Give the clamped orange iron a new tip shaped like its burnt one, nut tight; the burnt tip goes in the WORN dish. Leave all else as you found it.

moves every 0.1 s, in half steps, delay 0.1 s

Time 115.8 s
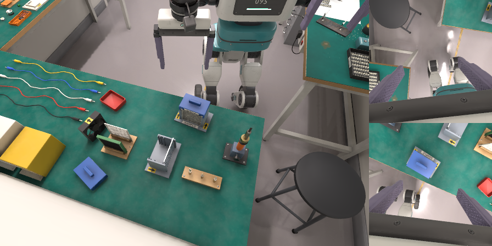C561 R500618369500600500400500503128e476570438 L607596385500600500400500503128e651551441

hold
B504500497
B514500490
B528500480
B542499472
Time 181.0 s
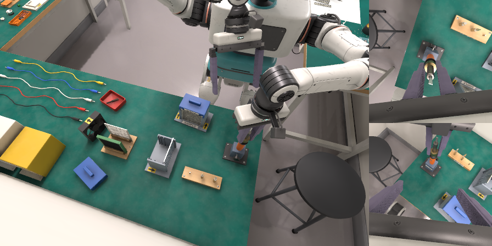C561 R542630354510587451402500481128e464568410 L549649319500600500401500489025e621592340

L501500498500606500500
L501500498498600499510
L501500498498576499508
L501500498500546500500
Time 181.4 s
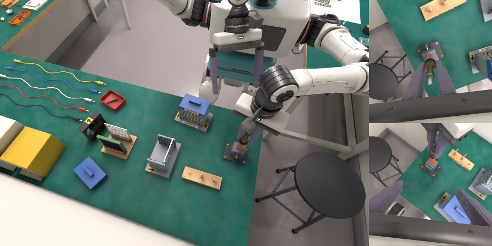C561 R542630354510587451402500481128e464568410 L549649319500600500421500561025e620595339

L501500498500522500500
hold
hold
hold
hold
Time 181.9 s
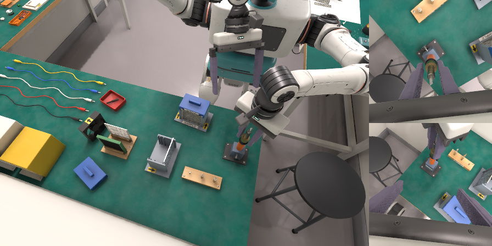C561 R542630354510587451402500481128e464568410 L549649319500600500431500572033e620596338

L499500502500476500500
L499500502500450500500e501488503
L500500500500424500500
R500502500 L500500500500402500500
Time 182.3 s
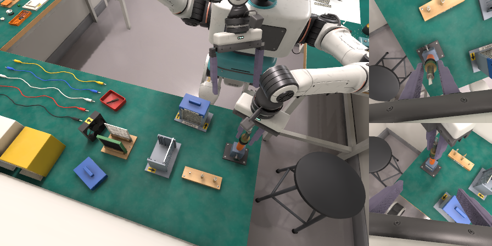C561 R542630354510587451402500481128e464567410 L549649319500600500414500552033e620595339

L500500500500394500500
L500498500500392500500
L500500500500392500500e502482507
L500500500500392500500
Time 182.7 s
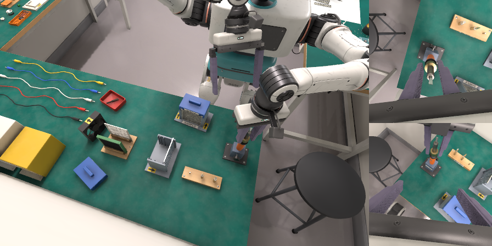C561 R542630354510587451402500481128e464567410 L549649319500600500404500473033e620592339

L500500500500392500500
L500500500499392502500
L500500500499392502500e499480508
L500500500502392501500
